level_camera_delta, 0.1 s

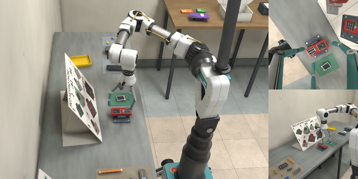R 41 1174 1285, 0 100 -1, -60 0 80, 101, tips 0 -42 200, 74 42 200, -37 22 199. Camera 1266, 5 64 77, 100 -7 0

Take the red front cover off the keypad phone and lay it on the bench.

R499518500500500500499t500500500i500500500m500500500
